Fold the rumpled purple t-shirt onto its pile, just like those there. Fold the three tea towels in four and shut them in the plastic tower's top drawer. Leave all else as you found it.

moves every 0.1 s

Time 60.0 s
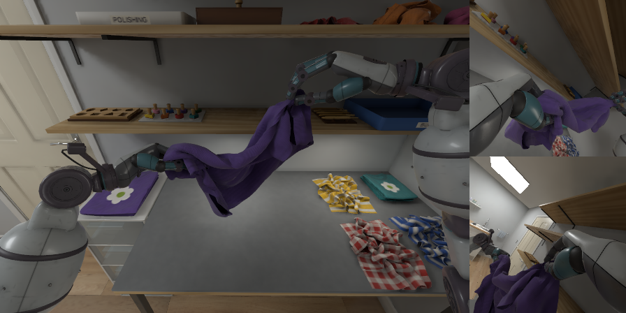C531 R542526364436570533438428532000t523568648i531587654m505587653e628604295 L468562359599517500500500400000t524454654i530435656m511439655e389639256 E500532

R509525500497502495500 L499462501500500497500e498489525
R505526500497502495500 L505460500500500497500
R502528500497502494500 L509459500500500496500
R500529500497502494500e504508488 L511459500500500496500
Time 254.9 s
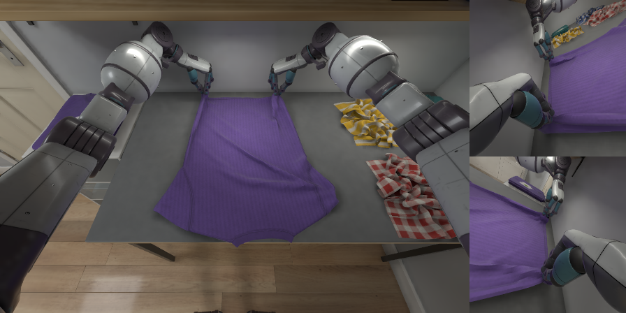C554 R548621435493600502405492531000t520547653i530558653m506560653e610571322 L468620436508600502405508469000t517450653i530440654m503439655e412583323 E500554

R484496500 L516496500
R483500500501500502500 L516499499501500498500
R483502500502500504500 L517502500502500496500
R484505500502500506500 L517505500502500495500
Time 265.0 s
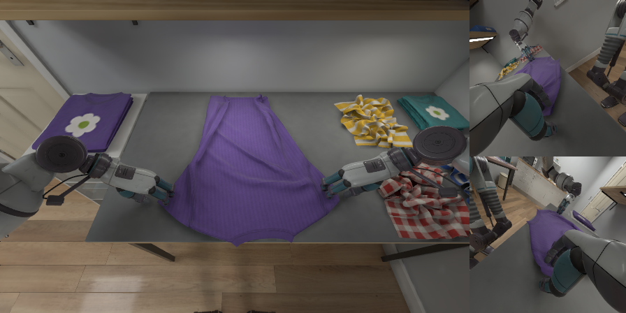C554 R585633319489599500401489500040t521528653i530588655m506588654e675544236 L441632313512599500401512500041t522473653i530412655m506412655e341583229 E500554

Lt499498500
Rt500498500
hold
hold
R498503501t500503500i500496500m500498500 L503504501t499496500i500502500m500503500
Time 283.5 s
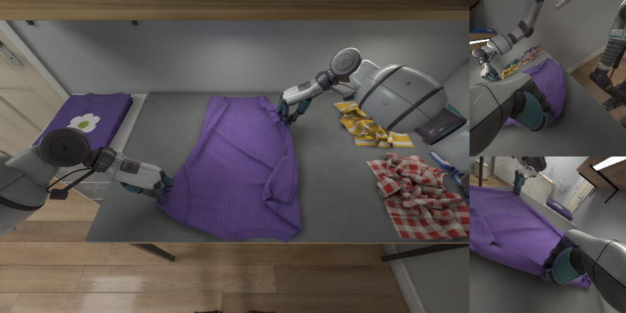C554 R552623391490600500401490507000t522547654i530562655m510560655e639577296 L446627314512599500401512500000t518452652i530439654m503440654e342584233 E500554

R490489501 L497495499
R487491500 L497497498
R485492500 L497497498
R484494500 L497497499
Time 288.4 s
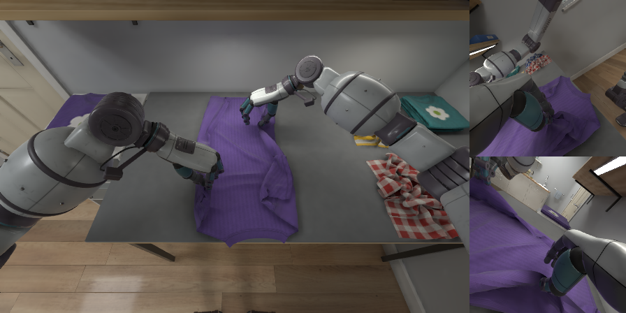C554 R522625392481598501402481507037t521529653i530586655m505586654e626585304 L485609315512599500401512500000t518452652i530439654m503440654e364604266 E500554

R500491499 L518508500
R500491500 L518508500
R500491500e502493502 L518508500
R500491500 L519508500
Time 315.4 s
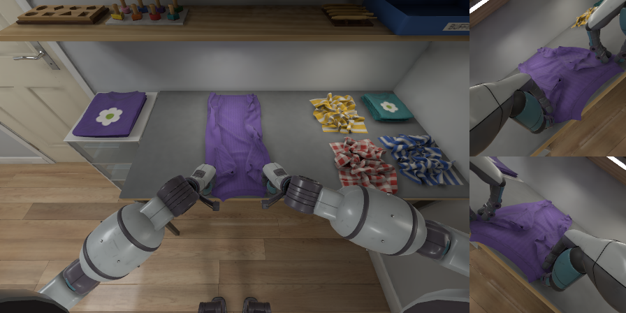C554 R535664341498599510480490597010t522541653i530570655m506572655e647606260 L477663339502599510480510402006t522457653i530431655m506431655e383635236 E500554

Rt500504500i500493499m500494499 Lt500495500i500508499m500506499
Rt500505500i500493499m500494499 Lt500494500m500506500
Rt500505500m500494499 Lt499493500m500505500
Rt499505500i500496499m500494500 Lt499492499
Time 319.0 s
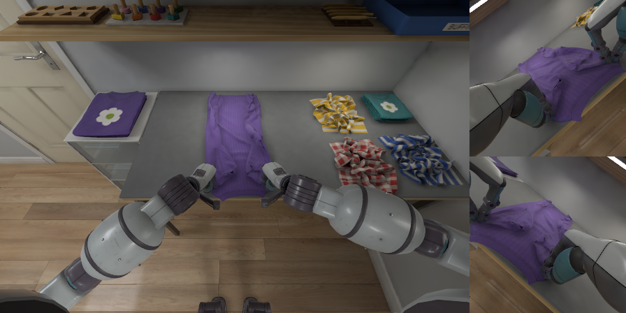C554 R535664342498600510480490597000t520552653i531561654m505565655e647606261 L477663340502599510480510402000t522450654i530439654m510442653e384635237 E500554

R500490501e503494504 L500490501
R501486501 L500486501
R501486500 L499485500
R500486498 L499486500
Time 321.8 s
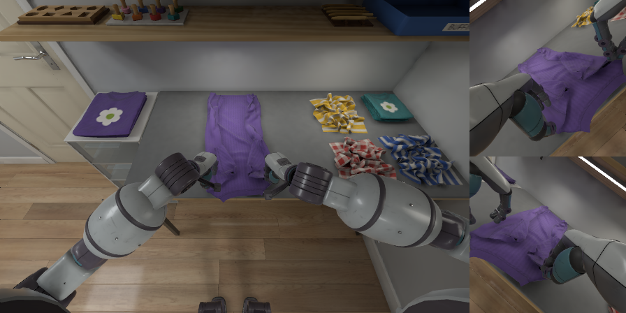C554 R535649341498600510480490597000t521552653i531561654m505564655e649601265 L478652343501600502480502402040t521472653i530412655m506412654e386635249 E500554

hold
hold
hold
hold
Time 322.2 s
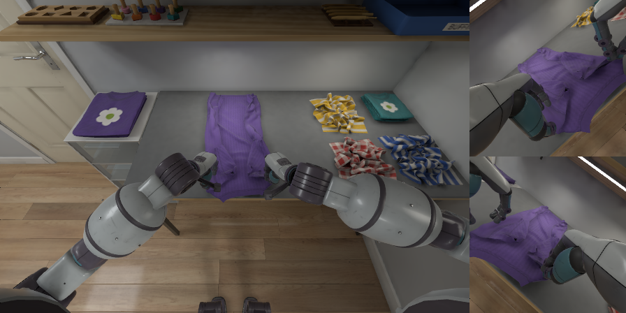C554 R535649341498599510480490597000t520552653i531561654m505565655e649601264 L478652343501600502480502402040t521472653i530412655m506411654e386635248 E500554

hold
hold
hold
hold
hold
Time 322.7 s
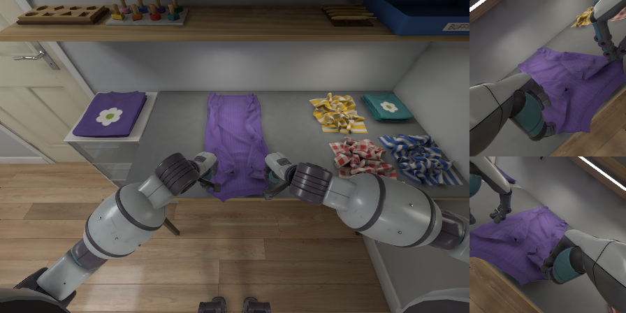C554 R535649341498600510480490597000t520552653i531561654m505565655e649601265 L478652343501600502480502402040t521472653i530412655m506411654e386635248 E500554

hold
hold
hold
hold
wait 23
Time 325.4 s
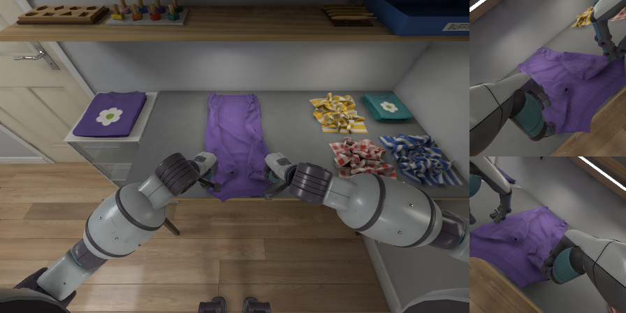C554 R535649341498600510480490597000t519553653i531561654m506563655e649601265 L478652343501600502480502402040t521472653i530412655m506411654e386635248 E500554

L500508501
L500516502
L500520502
L501518502
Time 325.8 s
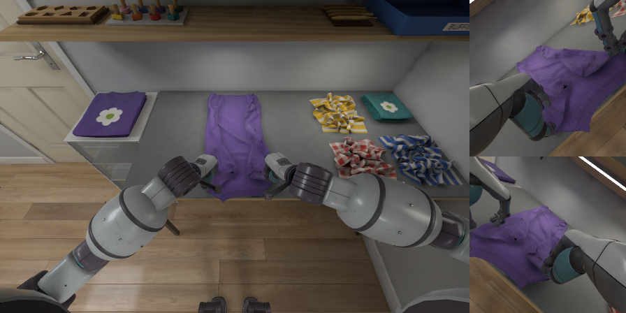C554 R535649341498600510480490597000t519553653i531561654m506563655e649601264 L478657343501600502480502402040t521472653i530412655m506411654e386636246 E500554

L501513501
L500508500
L500506500
L500506500
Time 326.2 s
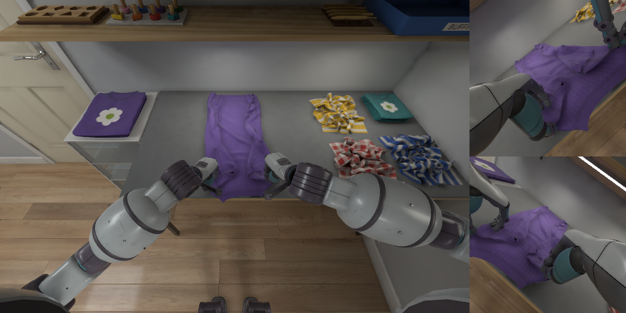C554 R535649341498600510480490597000t519553653i531561654m506563655e649601265 L478661344501600502480502402040t521472653i530412655m506411654e387636245 E500554

L500506500
L500505500
L500503500
L500502500
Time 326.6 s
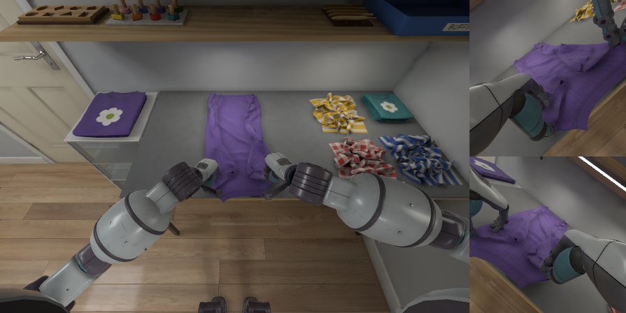C554 R535649341498600510480490597000t519553653i531561654m506563655e649601265 L478663344501600502480502402040t521472653i530412654m506412654e387636244 E500554

hold
Lm500500501
hold
Lt500499500i500501500m500501500
Lt500496500i500504500m500504500
Li500504500m500505500
Li500504500
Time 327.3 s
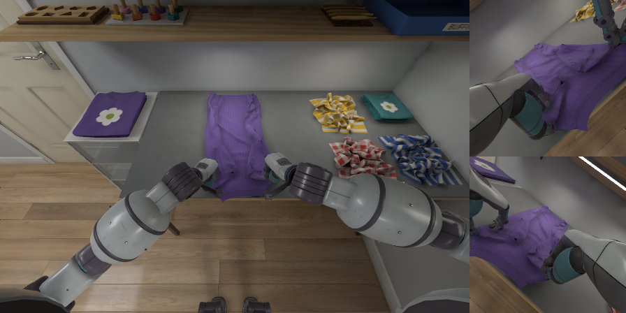C554 R535649341498600510480490597000t519553653i531561654m506563655e649601265 L478663344501600502480503402034t521469653i530415655m506415654e387636244 E500554

Lt500497500i500505500m500505500
Li500505500m500505500
Lt500497500i500505500m500505500
Lt500497501i500506500m500505500
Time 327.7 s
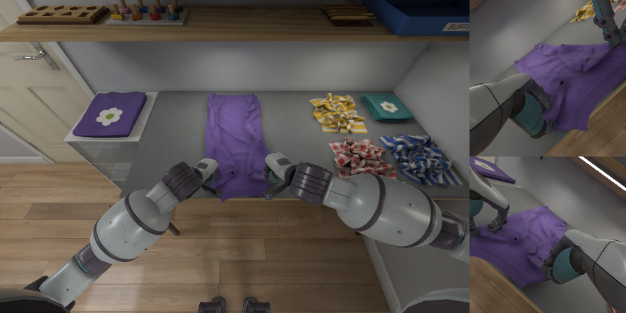C554 R535649341498600510480490597000t519553653i531561654m506563655e649601265 L478663344501600503480503402027t521467653i530419655m506419655e387636244 E500554

Lt500496501i500506500m500506500
Lt500496500i500507500m500506500
Lt500493499i500507499m500506499
Lt500493499i500508499m500506499
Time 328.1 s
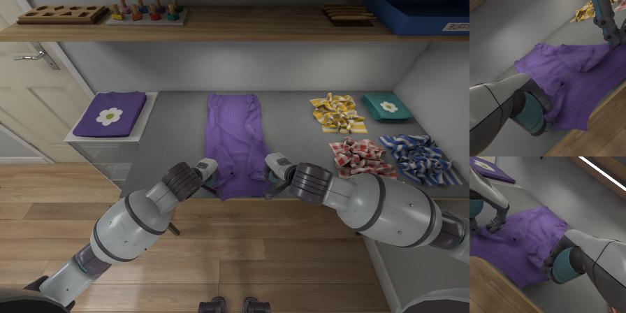C554 R535649341498600510480490597000t519553653i531561654m506563655e649601265 L478663344501600503480503402017t521462653i530426655m505425655e387636244 E500554

Li500508499m500506499
Lt500495500m500505500
Lt500495500i500502499m500505500
Lt500495500m500505500
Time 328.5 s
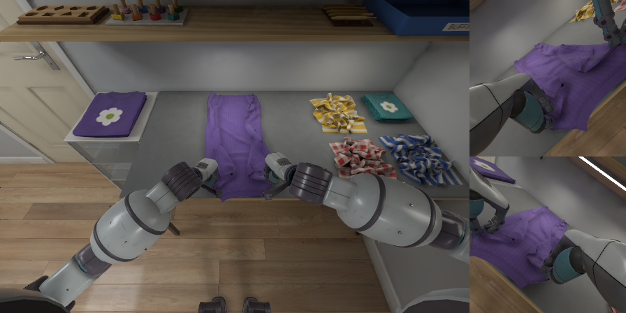C554 R535649341498600510480490597000t519553653i531561654m506563655e649601265 L478663344501600502480502402008t521458654i530429655m505431655e387636244 E500554

Lt500494500m500505500
Lt500493500m500506500
Lt500492499i500501500m501506500
Lt500492499m501506499
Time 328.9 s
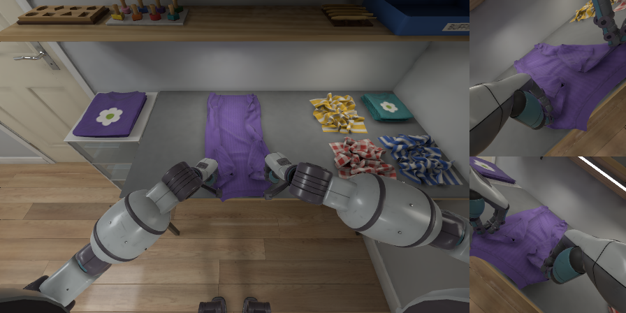C554 R535649341498600510480490597000t519553653i531561654m506563655e649601265 L478663344501600502480502402001t522453654i530429655m506435656e387636244 E500554

Lt500492499m500502499
Lt500490497i500506498m500505497
Lt502475490i499515494m501511495
Lt504464483i499523490m502515493
Lt504461480i499525489m502516492
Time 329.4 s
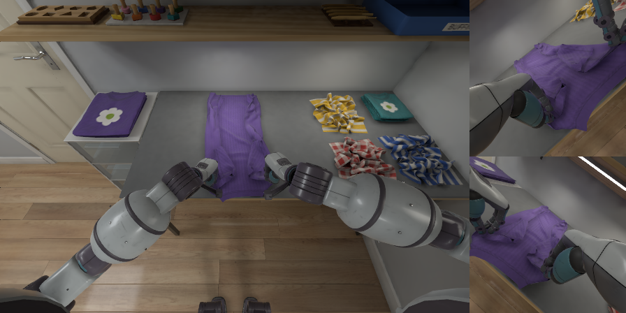C554 R535649341498600510480490597000t519553653i531561654m506563655e649601265 L478663344501600502480502402000t523450654i530430654m506436655e387636244 E500554

hold
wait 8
L500504499
hold
hold
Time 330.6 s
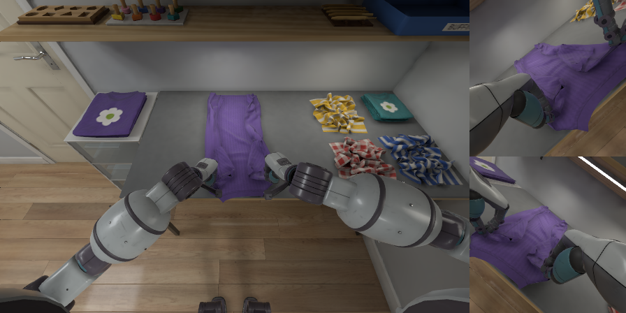C554 R535649341498600510480490597000t519553653i531561654m506563655e649601265 L478663344500600502480502402000t524451654i527431654m510436656e387636244 E500554

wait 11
L500498498
L500492498
L500487499
L500485499e497497508
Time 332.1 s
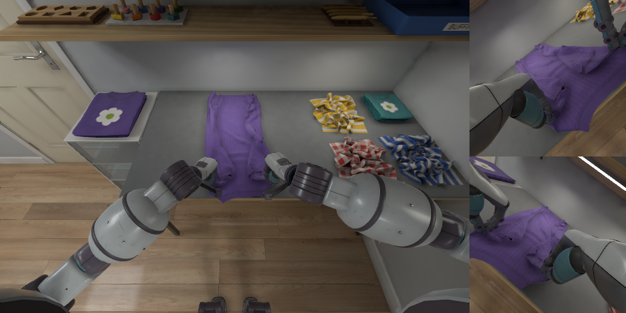C554 R535649341498600510480490597000t519553653i531561654m506563655e649601264 L478660343501600502480502402000t524451654i527431654m510437656e387636245 E500554

L499485499
L499486499
L499486499
L499486499
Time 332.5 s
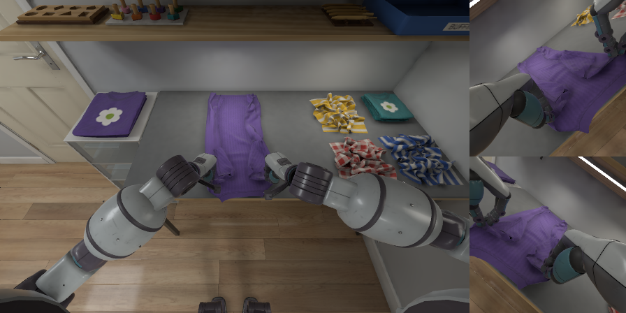C554 R535649341498600510480490597000t519553653i531561654m506563655e649601264 L478653343501600502480502402000t524451654i527431654m510437656e386635247 E500554

L499485499
L499487499
L500492499
hold
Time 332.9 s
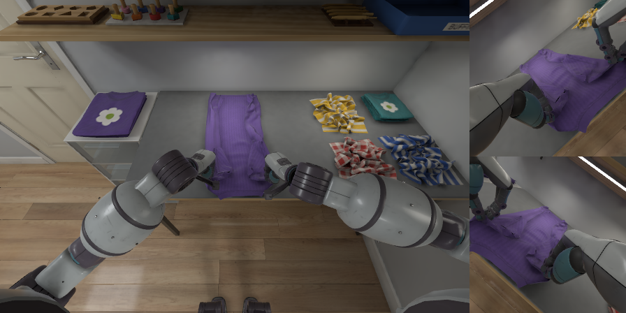C554 R535649341498600510480490597000t519553653i531561654m506563655e649601264 L477648343501600502480502402000t524451654i527431654m510436656e386634250 E500554

hold
hold
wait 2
R500492501 L497491501501501500500
R500483502500499500500 L495483502502501500500
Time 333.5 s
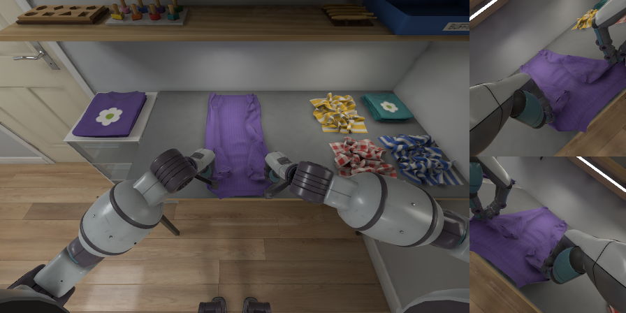C554 R535646341498599510480490597000t519553653i531561654m506563655e649601265 L477645343501600503480503402000t524451654i527431654m510437656e385634250 E500554

R500479503500498500500e504488508 L493479503503501500500
R501481503500498500500e504488508 L493480502503502499500
R501480503500498500500 L493480502502502499500
R500481502 L494480502502502499500
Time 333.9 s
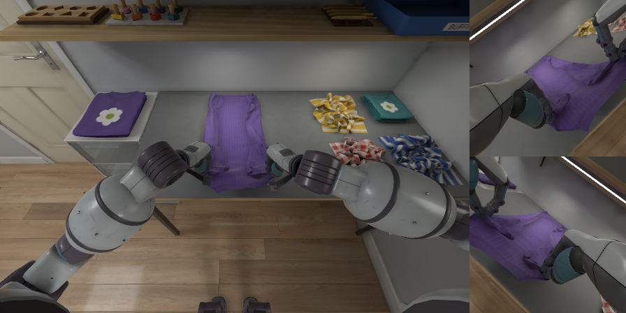C554 R535638343498599510477490597000t519553653i531561654m506563655e651597268 L474637344502600507477507403000t524451654i527431654m510437656e382631252 E500554

R500479503500498500500 L494479503503502500500
R500480504 L493480503503501500500
R500479505501499500500 L495479504502501499500
R499479505502500501500 L497478505503500499500
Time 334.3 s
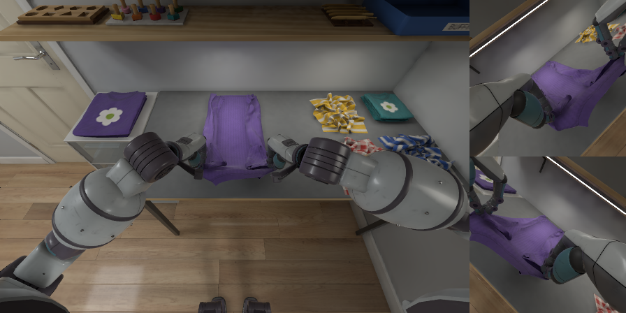C554 R535629344497599511475489596000t519553653i531561654m506563655e651594271 L472628346503599511476511404000t524451654i527431654m510437656e379629254 E500554

R499479506503500501500 L498478506503500499500
R500478507503500501500 L498479506503500499500
R499478507503500500500e502492509 L498478506503500499500
R499479506503500500500 L498479506503500500500
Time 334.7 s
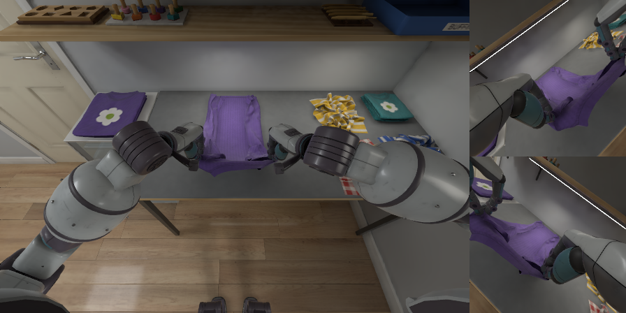C554 R535620347496599516475484596000t519553653i531561654m506563655e651591274 L471619348504599516476516404000t525451654i527431654m510437656e379627259 E500554

R499478506504500501500 L498478507503500499500e498493513
R499480506503500501500 L498480506503500499500
R500487504 L499487503
R500496501501500500500 L500496501501500500500
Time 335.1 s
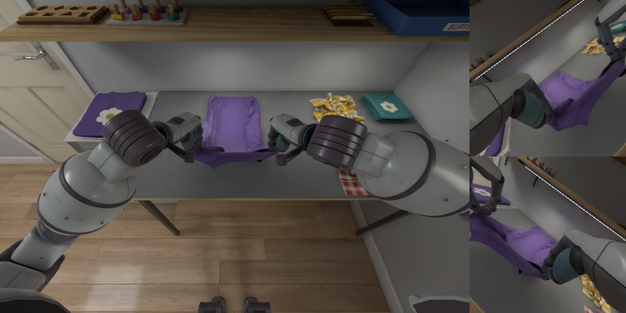C554 R535613350495598519475481595000t519553653i531561654m506563655e651589276 L470612351505598519476520405000t525451654i527431654m510436656e378625263 E500554

hold
hold
hold
hold
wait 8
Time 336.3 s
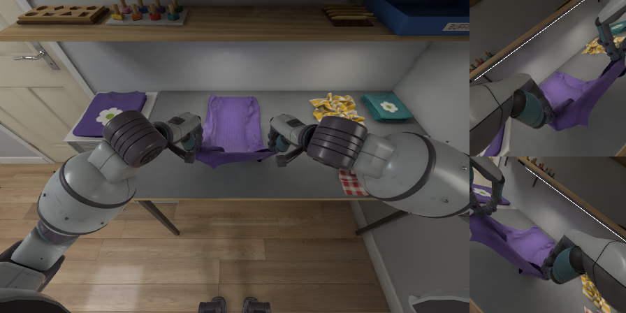C554 R535613350495598520475480595000t519553653i531561654m506563655e651590276 L470612351505598519476520405000t525451654i527431654m510436656e378625263 E500554

R499492503500499500500 L499491503501501500500
R499483505501499500500 L499483505
R498479507502498501500 L498479507502501499500
R498480507502498501500 L499480507502502499500
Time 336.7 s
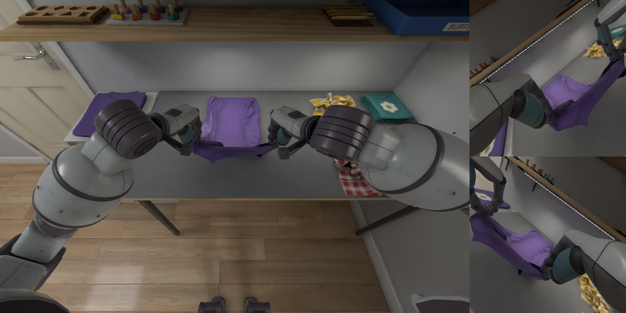C554 R534606352494598521473478594000t519553653i531561654m506563655e651588278 L470605353506598521475522406000t525451654i527431654m510436656e378623267 E500554

R499479507 L499479506
R499479506501498500500 L499479506501502500500
R498480506502498500500 L498480507502502500500
R498481506502498501500 L498481507
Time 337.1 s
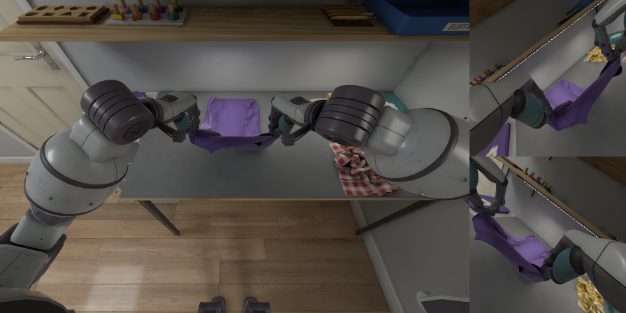C554 R533598355493597523471476593000t519554653i531561654m506563655e650585282 L469597356506597523472524407000t525451654i527431654m510436656e378620273 E500554

R499488503 L499487503501501499500
L500495501
R500499500
hold
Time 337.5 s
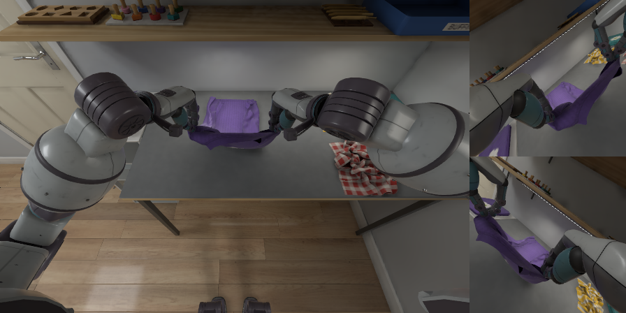C554 R533595355492597524471475592000t519554653i531561654m506563655e650584283 L469594356507597524472525407000t525451654i527431654m510436656e378619275 E500554

hold
hold
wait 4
R499501509502501500500e499500502 L499501509502499500500
R499502517504501501500e496502503 L499502517503499499500
